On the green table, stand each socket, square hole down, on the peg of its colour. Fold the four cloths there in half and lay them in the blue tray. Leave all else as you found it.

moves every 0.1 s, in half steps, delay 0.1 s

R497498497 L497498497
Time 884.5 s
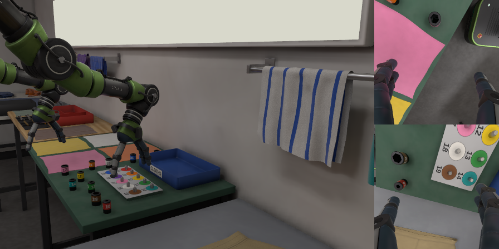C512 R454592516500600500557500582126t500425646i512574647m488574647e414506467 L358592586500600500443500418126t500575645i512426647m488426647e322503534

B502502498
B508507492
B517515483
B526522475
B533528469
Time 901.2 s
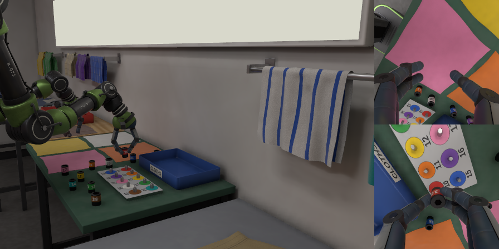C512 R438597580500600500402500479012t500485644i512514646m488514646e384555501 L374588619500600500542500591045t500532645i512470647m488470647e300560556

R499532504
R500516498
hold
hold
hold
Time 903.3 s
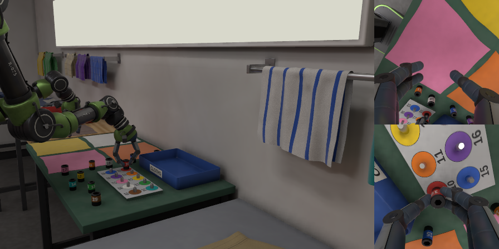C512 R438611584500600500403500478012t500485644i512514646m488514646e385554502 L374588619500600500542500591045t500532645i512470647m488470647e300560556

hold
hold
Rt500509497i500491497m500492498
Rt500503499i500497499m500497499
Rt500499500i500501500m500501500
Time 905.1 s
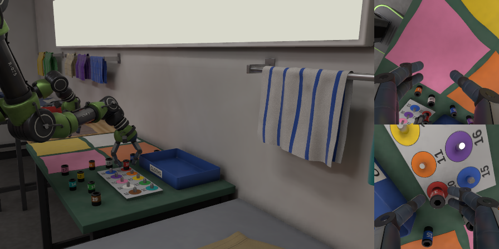C512 R438610584500600500403500478038t500472645i512527646m488527646e385554501 L374588619500600500542500591045t500532645i512470647m488470647e300560556

R490436494
R468438479500498500500
R443454458498496500500
R422474443498494500500
R413488439
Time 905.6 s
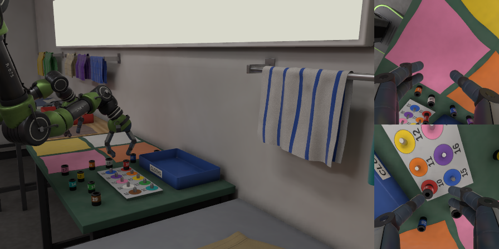C512 R433600581500600501403500477040t500471645i512528646m488527646e382556498 L374588619500600500542500591045t500532645i512470647m488470647e300560556

R409496438500494500500
R409500438500494500500
R411500437498494500500
R413502439498494500500
R421508445499494502500
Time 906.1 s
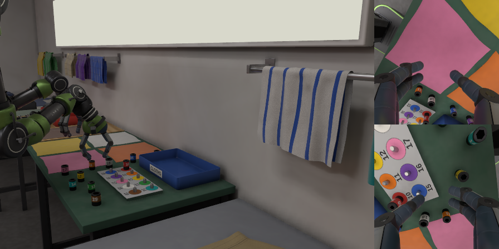C512 R413598567501600500404501472040t500471645i512528646m488527646e373560481 L374588619500600500542500591045t500532645i512470647m488470647e300560556

R433516452
R458522469500498502500
R480524486500498500500
R495516497
hold
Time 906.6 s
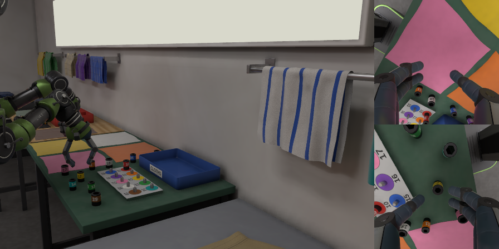C512 R400602558500600500405500469040t500471645i512528646m488527646e370561469 L374588619500600500542500591045t500532645i512470647m488470647e300560556

hold
hold
R498502499t500503500i500497500m500498500
R498508499i500498500
R498516499i500498500
R498522499t500503500i500497500m500497500
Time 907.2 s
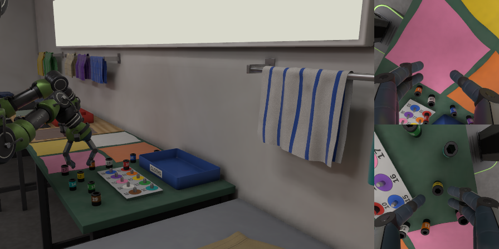C512 R400603559500600500405500469036t500473645i512526646m488526646e370561469 L374588619500600500542500591045t500532645i512470647m488470647e300560556

R498530499t500509498i500493499m500493499
R498534499t500502500i500499500m500499500
R498534499t500497501i500502501m500502501
R500530498i500503501
R500522498t500497501
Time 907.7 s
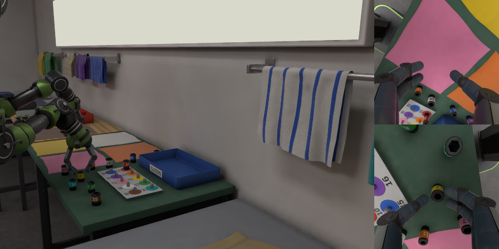C512 R400609559500600500405500469027t500478644i512523646m488522646e370561468 L374588619500600500542500591045t500532645i512470647m488470647e300560556

R500514498
hold
R498502499
hold
hold
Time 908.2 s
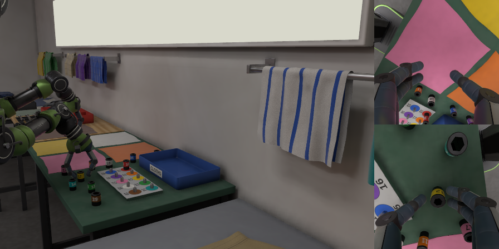C512 R400613559500600500405500469034t500474646i512525647m488525647e370561468 L374588619500600500542500591045t500532645i512470647m488470647e300560556

hold
Rt500506500i500495500m500494500
hold
Rt500506500i500495500m500494500
Rt500506500i500495500m500494500
Rt500506500i500495500m500494500
Rt500506500i500495500m500494500
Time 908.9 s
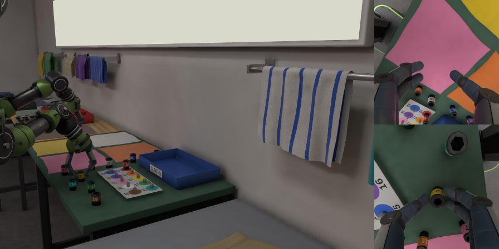C512 R400613559500600500405500469020t500481646i512519647m488518647e370561468 L374588619500600500542500591045t500532645i512470647m488470647e300560556

Rt500503500i500499500m500494500
Rt500502499i500498499m500498499
Rt500508497i500494498m500495498
Rt500512494i500490496m500492496
Rt500512495
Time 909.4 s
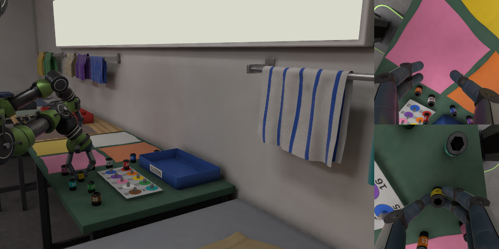C512 R400613559500600500405500469013t500485646i512517647m488514647e370561468 L374588619500600500542500591045t500532645i512470647m488470647e300560556

Ri500490497m500492497
hold
Rt500510496
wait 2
R500490498
R500478498
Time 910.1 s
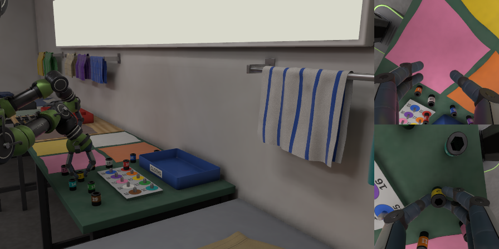C512 R400613559500600500405500469012t500486645i512517647m488513647e370561468 L374588619500600500542500591045t500532645i512470647m488470647e300560556

R500456498
R501438498
R514424499500502502500i500489496m500491497
R534424498t500512495i500487495m500490496
R562446500500504500500t500513495i500486495m500489496
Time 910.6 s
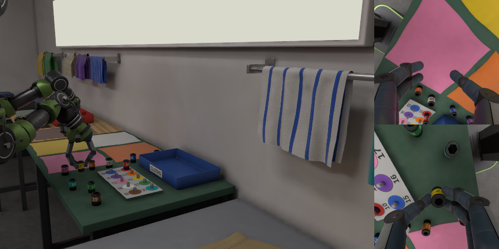C512 R402602559500600500405500469012t500486645i512517647m488513647e370561469 L374588619500600500542500591045t500532645i512470647m488470647e300560556

R583472503500504500500t500514494
R597492501500504500500
R601498502500504500500
R601498500500506498500
R601498500
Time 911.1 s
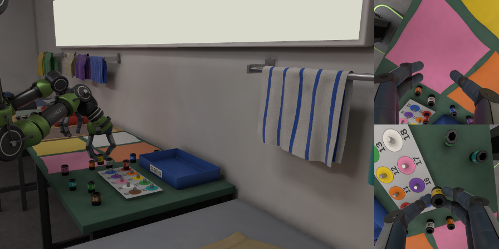C512 R419597559499600500404499472011t500486645i512517647m488513646e372560476 L374588619500600500542500591045t500532645i512470647m488470647e300560556

R601498500500506498500
R601498500
R601500502501506498500
R597506501
R576522500501504498500
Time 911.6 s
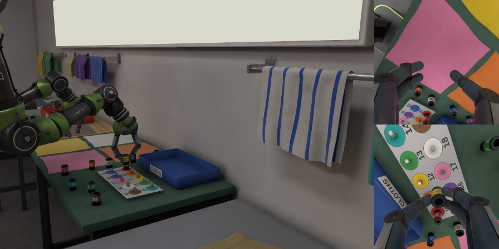C512 R445597560499600500403499476011t500486645i512517647m488513646e380559485 L374588619500600500542500591045t500532645i512470647m488470647e300560556

R549540499
R522542499
R506532499
R500516498
hold
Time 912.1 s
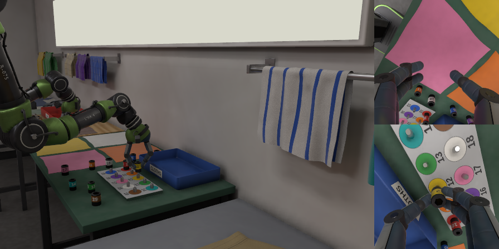C512 R454604560499600500403499478011t500486645i512517647m488513646e384558488 L374588619500600500542500591045t500532645i512470647m488470647e300560556

hold
hold
R498500500
R498502500
R498506500
R498508500
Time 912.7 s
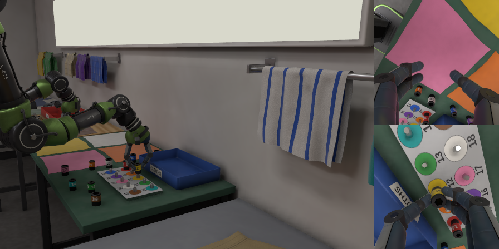C512 R454606560500600500403500478011t500486645i512517647m488513646e384558488 L374588619500600500542500591045t500532645i512470647m488470647e300560556

R498508500t500513495i500485494m500489495
R498508500
R498508499
R498508499
R500510498
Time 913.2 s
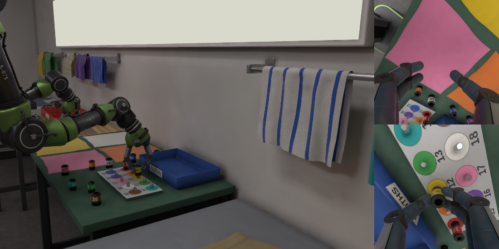C512 R453608561500600500403500478011t500486645i512516647m488513646e384558488 L374588619500600500542500591045t500532645i512470647m488470647e300560556

R500510498
R500508498
R498508499
R498508499
hold
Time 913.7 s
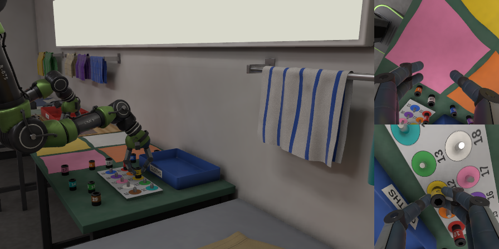C512 R453610561500600500403500478011t500486645i512516647m488513646e384558488 L374588619500600500542500591045t500532645i512470647m488470647e300560556

R500502498
hold
hold
Rt500507498i500493498m500495499
Rt500500499i500499500m500499500
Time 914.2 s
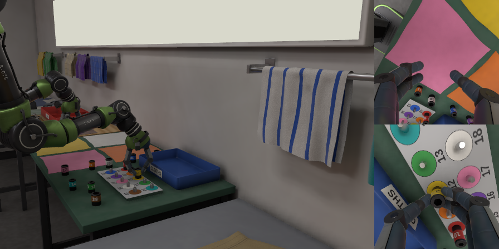C512 R454611561500600500403500478011t500485645i512516646m488512646e384558488 L374588619500600500542500591045t500532645i512470647m488470647e300560556

Rt500499500i500501500m500502500
Rt500498500i500503500m500503500
Rt500497500i500504500m500504500
Rt500492500i500508500m500510500
R498500499t500489500i500508500m500512500
Rt500492500i500505500m500509500
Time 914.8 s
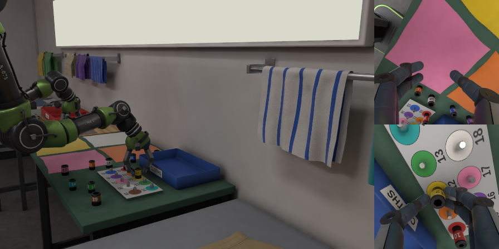C512 R454611561500600500403500478026t500478645i512523647m488520646e384558488 L374588619500600500542500591045t500532645i512470647m488470647e300560556

hold
Rm500501500
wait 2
R500490498t500498500i500502500m500502500
R500478498
R498458499t500499500
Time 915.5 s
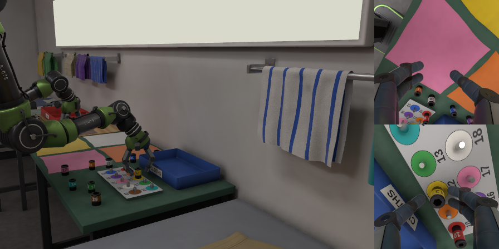C512 R453610561500600500403500478038t500471645i512527647m488527646e384558488 L374588619500600500542500591045t500532645i512470647m488470647e300560556

R493442496
R472438488
R447448478498498500500
R425468469498496500500
R413484463
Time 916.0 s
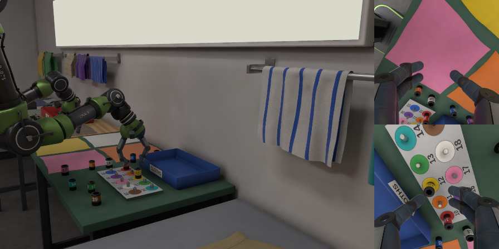C512 R448599558500600500403500477040t500471645i512528647m488528646e382559486 L374588619500600500542500591045t500532645i512470647m488470647e300560556

R408496460500496500500
R406500461500496500500
R408500460500494502500
R408500460
R408498460499496502500
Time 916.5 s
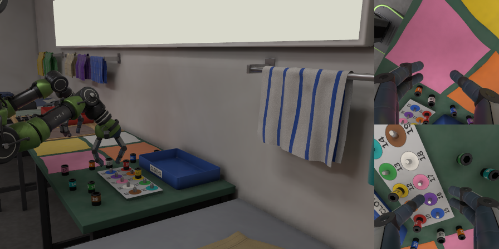C512 R427598550500600500404500473040t500471645i512528647m488528646e371561472 L374588619500600500542500591045t500532645i512470647m488470647e300560556

R406498461498496500500
R407498463500494500500
R409502462
R420508466500496502500
R433516471
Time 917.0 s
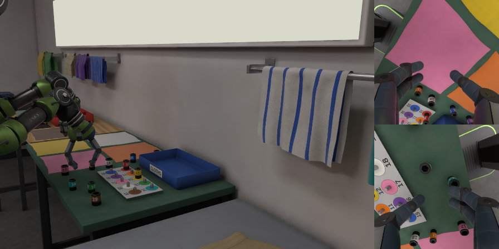C512 R408598542501600500404501470040t500471645i512528647m488528646e366559456 L374588619500600500542500591045t500532645i512470647m488470647e300560556

R458522481
R480524493
hold
hold
R500502498
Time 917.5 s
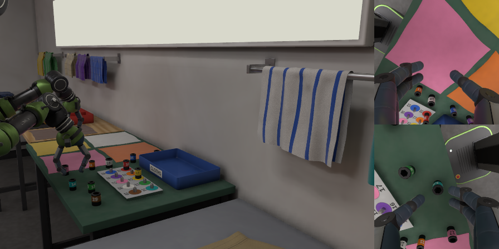C512 R399602538500600500405500469040t500471645i512528647m488528646e366558449 L374588619500600500542500591045t500532645i512470647m488470647e300560556

R500500498
hold
Rt500503500i500497500m500497500
R500502500t500504499i500496499
R498508500t500502500i500497500
R498516499t500504499i500496499m500497499
R498524499500498500500t500499500i500501500m500500501
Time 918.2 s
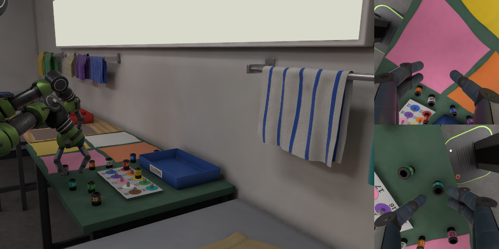C512 R399603538500600500405500469034t500474645i512525646m488526646e366558449 L374588619500600500542500591045t500532645i512470647m488470647e300560556

R498530499t500500501i500501500m500500501
R498536499t500499501
R498534499
R499532496m500500499
R500522498
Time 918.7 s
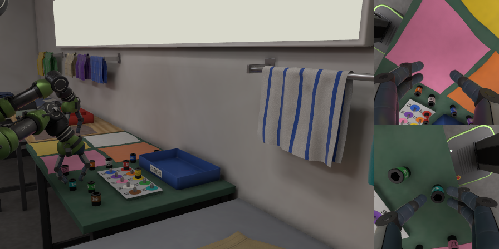C512 R399611538500600500405499469034t500474646i512525646m488525647e366558449 L374588619500600500542500591045t500532645i512470647m488470647e300560556

R500516498
hold
hold
hold
Rt500505500i500497500m500497500
Ri500496500m500496500
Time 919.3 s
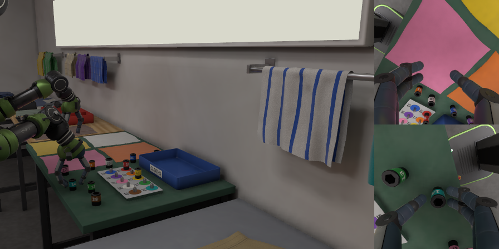C512 R399613538500600500405500469034t500474646i512525646m488525646e366558448 L374588619500600500542500591045t500532645i512470647m488470647e300560556

Rt500505500i500496500m500496500
Rt500505500i500496500m500496500
Rt500505500i500496500m500496500
Rt500505500i500496500m500496500
Rt500505500i500496500m500496500
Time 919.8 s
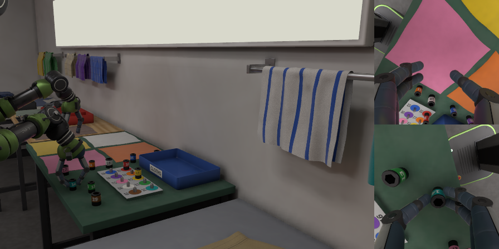C512 R399613538500600500405500469019t500483646i512519646m488519646e366558448 L374588619500600500542500591045t500532645i512470647m488470647e300560556

Rt500505500i500496501m500496501
Rt500500499i500496500m500501500
Ri500498500
Rt500508497i500496498m500495498
Rt500513495i500493497m500491497
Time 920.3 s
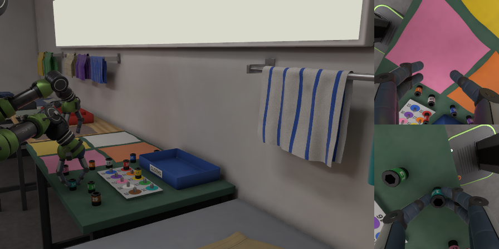C512 R399613538500600500405499469016t500484645i512515647m488519647e366558448 L374588619500600500542500591045t500532645i512470647m488470647e300560556

Rt500509497i500496498m500493498
Rt500508497i500494498m500492498
Rt500510497i500493498m500491498
Ri500492497m500490497
hold
Rt500510496
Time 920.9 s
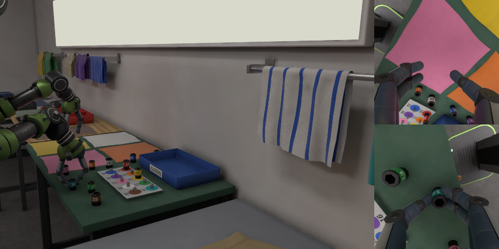C512 R399613538500600500405500469013t500487645i512515646m488518647e366558448 L374588619500600500542500591045t500532645i512470647m488470647e300560556

R498498499
R498490499
R498480499
R500458498501500498500
R502440500
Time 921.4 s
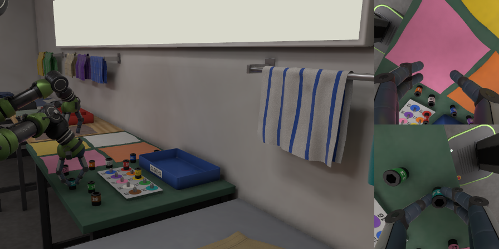C512 R399612538500600500405499469012t500487645i512515646m488518647e366558448 L374588619500600500542500591045t500532645i512470647m488470647e300560556

R514426497t500511496m500489496
R531424499500502500500t500512495i500491497m500488496
R557444497t500513494i500490496m500487495
R580470497500504500500t500514494m500486495
R596490496
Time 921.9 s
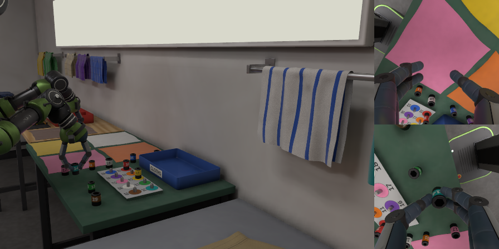C512 R404598538500600501405500469012t500487645i512515646m488518647e365558451 L374588619500600500542500591045t500532645i512470647m488470647e300560556

R600498497500504500500
R600498497500504498500
R599498495500504498500
R598498495
R598498495500504498500
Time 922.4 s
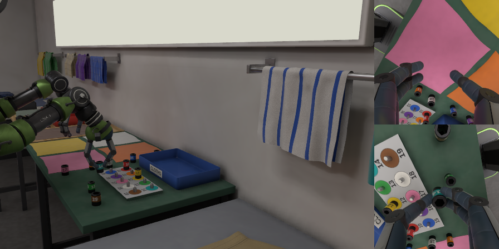C512 R427597538500600500404500472012t500487645i512515646m488518647e365560462 L374588619500600500542500591045t500532645i512470647m488470647e300560556

R598498497501504498500
R598498495501504498500
R598498495501504498500
R598496495500504498500
R598498497500504498500
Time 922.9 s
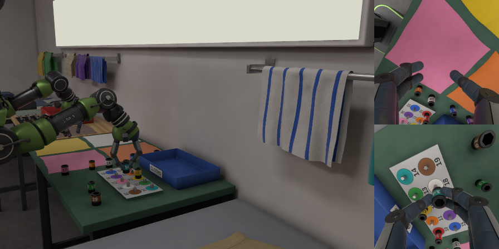C512 R447597537500600501403500475012t500487645i512515646m488518647e372561473 L374588619500600500542500591045t500532645i512470647m488470647e300560556

R594504496
R573522497500502500500
R549540497
R522542497
R506532499501502498500
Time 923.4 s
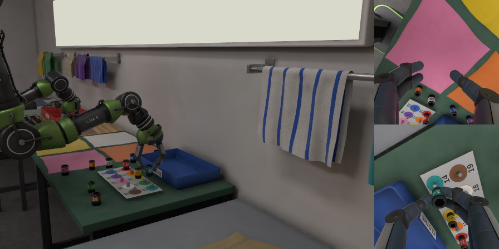C512 R468600536500600500403500477012t500487645i512515646m488518647e383559481 L374588619500600500542500591045t500532645i512470647m488470647e300560556

R500516500
hold
R498500499
Rt500513495i500489496m500485494
hold
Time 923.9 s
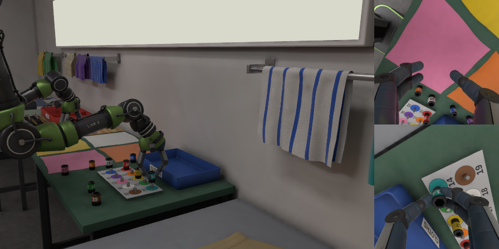C512 R469605536500600501403501478012t500487645i512515646m488518647e383559480 L374588619500600500542500591045t500532645i512470647m488470647e300560556

hold
R498502499
R500506500
R500508500
R500508500
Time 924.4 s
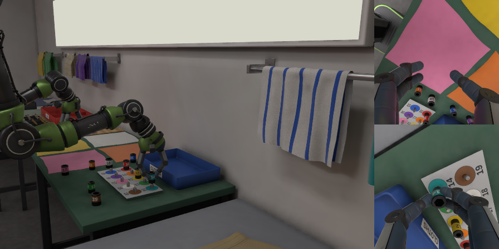C512 R469605536501600501403501478012t500487645i512514646m488517646e383559480 L374588619500600500542500591045t500532645i512470647m488470647e300560556

R498508499
R498510499
R498510499
R498508499
R500508498
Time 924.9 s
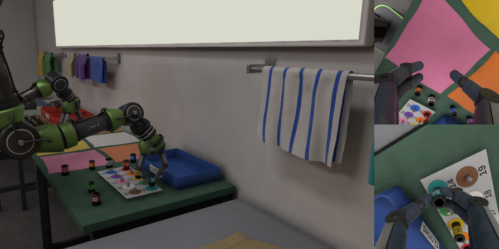C512 R469608536500600501403501478012t500487645i512514646m488517646e383559480 L374588619500600500542500591045t500532645i512470647m488470647e300560556

R500510498
R500510498
R498508500
R498504500
hold
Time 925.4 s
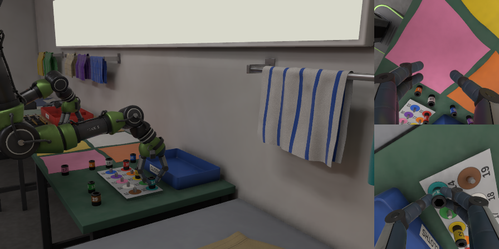C512 R469610536500600501403501478012t500487645i512514646m488517646e383559480 L374588619500600500542500591045t500532645i512470647m488470647e300560556

hold
Rt500507497i500495498m500493497
R498502499t500501500i500499500m500500501
Rt500499500i500502500m500501500
Rt500498500i500503500m500503500
